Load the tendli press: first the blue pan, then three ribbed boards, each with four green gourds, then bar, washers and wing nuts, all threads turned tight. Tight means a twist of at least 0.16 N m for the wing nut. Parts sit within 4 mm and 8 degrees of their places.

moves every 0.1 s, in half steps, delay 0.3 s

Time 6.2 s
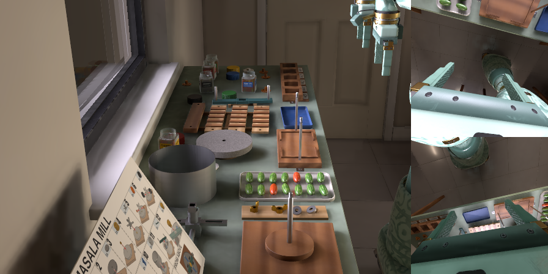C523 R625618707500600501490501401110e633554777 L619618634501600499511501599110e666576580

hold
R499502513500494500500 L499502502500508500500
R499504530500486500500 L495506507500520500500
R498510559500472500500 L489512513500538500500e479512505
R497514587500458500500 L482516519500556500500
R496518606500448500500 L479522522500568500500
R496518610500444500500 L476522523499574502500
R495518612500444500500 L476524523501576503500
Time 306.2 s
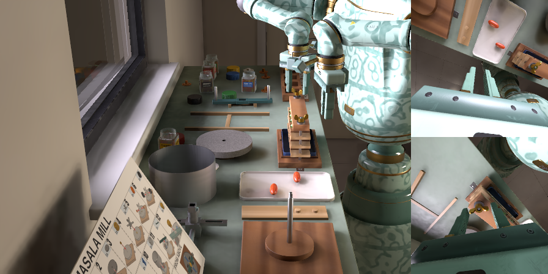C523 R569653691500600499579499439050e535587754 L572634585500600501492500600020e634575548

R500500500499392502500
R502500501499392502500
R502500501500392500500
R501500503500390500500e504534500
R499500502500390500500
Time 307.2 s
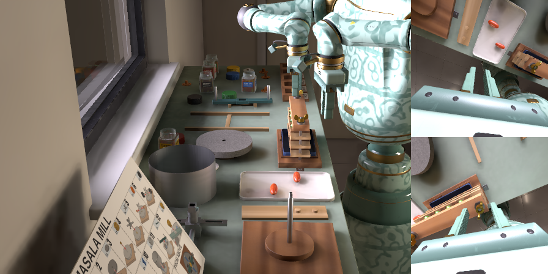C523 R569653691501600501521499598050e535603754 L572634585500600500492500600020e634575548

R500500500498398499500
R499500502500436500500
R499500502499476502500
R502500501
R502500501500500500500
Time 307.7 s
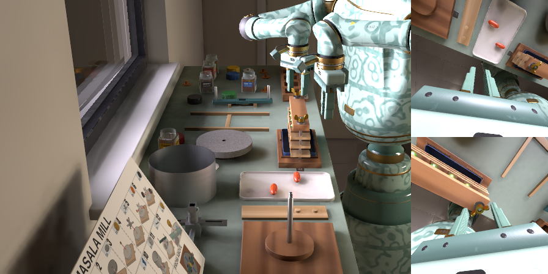C523 R569653691501600501432500573050e537612753 L572634585500600501492499600020e634575548

hold
hold
R500498500500500500483
hold
hold
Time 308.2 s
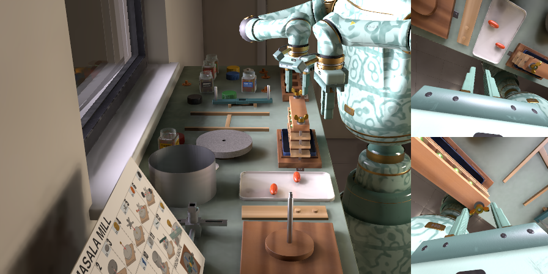C523 R569653691500600501424500565050e537612753 L572634585500600501492500600020e634575548

hold
R500498500500508500491
R500498500500546500500
R500498500500586500500e497476503
R500498500500606500500
R500498500500610500500
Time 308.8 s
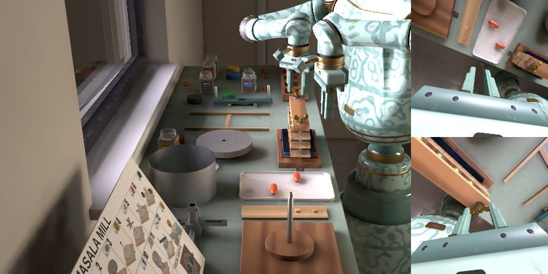C523 R569653691501600501425500566041e537612753 L572634585500600501492500600020e634575548

R501498498502610501500e493468502
R501498498502610501500
R501498498500610500500
R501498498500610500500
R499498497501610498500e497470501
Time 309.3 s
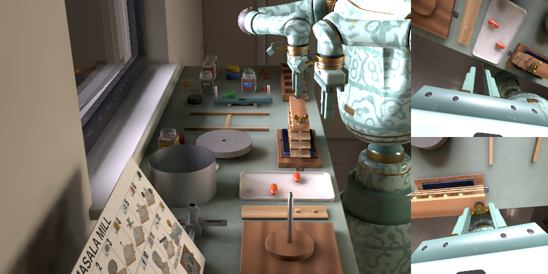C523 R569653691501600500504500600041e536605754 L572633585500600500492500600020e634575548

R499498497501610498500
R499498497500610500500
R499498497500612500500
R499498497500612500500e500472496
R499498497500610500500
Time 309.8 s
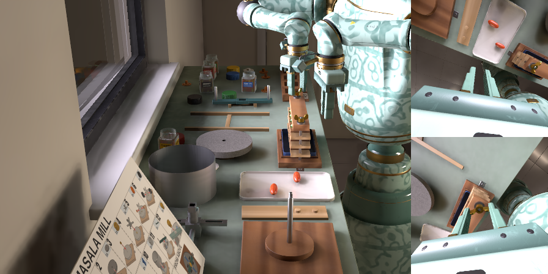C523 R570653691501600499586499551041e535596755 L572633586500600500492500600020e634575548

R497498497501610498500
R497498497500604500500
R497498497500566500500
R497498497498526499510
R497498497499504502509 L500500500
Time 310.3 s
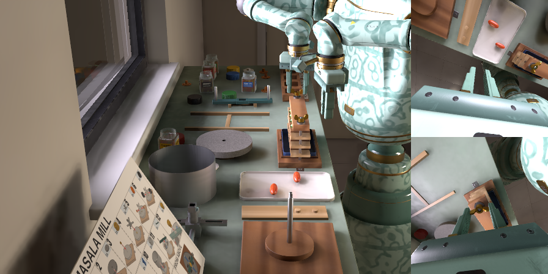C523 R570653691500600499589500455041e535588754 L572633586500600500492500600020e634575548

R500500500499492502500
R502500501500456500500e499520504
R502500501500416500500
R502500501500396500500
R502500501500392500500
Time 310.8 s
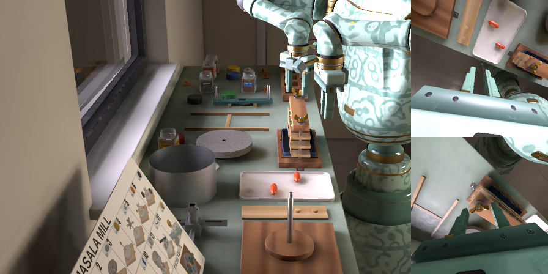C523 R569653690499600499574500432050e535585753 L572634585500600501492500600020e634575548

R502500501500392500500e500534504
R502500501500392500500
R502500501500390500500
R502500501500390500500
R502498501499392502500e502534501
